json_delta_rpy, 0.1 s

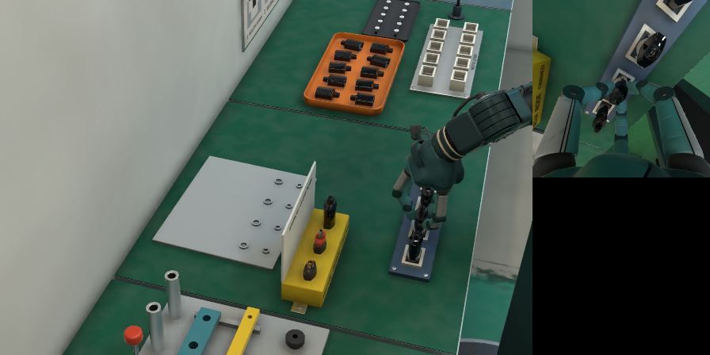R 116 174 48, 5 2 -100, -67 -74 -5, 18, tips 0 -20 152, 14 8 151, -15 8 151. Base. Camera -737 895 979, 71 -34 -62, -43 -90 0

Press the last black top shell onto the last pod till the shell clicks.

{"arm": {"position": {"x": -0.1, "y": 0.1, "z": 1.5}, "grip": 0.02, "thumb": {"thumb_x": 0.0, "thumb_y": -3.6, "thumb_z": 2.1}, "index": {"index_x": 3.9, "index_y": 2.5, "index_z": 3.5}, "middle": {"middle_x": -3.5, "middle_y": 2.0, "middle_z": 2.9}}}
